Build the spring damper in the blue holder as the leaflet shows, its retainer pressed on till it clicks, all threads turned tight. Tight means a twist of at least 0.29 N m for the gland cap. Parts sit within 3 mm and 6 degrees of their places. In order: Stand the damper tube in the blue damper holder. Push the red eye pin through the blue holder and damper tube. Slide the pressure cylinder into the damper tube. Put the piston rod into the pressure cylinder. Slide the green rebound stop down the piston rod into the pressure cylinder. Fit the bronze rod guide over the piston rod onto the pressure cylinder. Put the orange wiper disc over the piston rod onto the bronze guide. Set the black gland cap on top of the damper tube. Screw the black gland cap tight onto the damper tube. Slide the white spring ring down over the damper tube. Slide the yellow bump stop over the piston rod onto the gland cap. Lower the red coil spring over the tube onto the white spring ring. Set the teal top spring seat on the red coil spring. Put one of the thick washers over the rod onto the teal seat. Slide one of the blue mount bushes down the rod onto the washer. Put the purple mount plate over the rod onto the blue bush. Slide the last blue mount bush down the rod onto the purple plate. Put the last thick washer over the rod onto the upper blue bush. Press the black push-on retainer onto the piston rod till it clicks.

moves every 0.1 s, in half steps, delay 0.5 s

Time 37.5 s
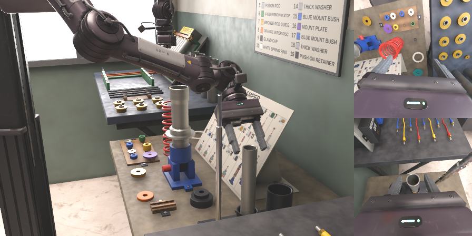C518 R538590455518569430403500474060e451520459 L484566607500600500500500600110e439469659

hold
hold
hold
hold
hold
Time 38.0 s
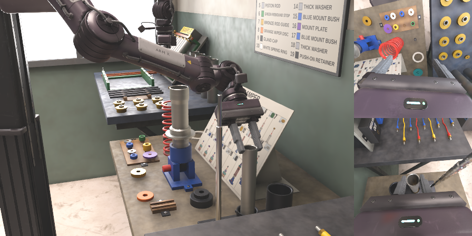C518 R538590455518569430403500474036e451520459 L484567607500600500500500600110e439469659

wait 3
R496474498
R496450498
R498434498500498498500
R498426504500494498500
R505420528498484498500
R513420554498474500500
R516424574500470500500
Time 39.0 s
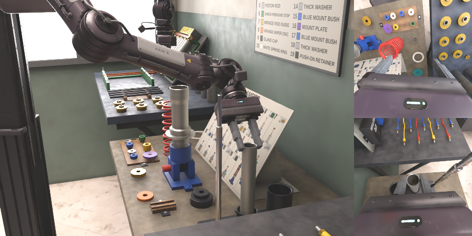C518 R538585455518570431403500474036e450519456 L484567607500600500500500600110e439469659

R520428582500470498500
R520430586500470498500
R518430586500470498500
R512428584500468498500
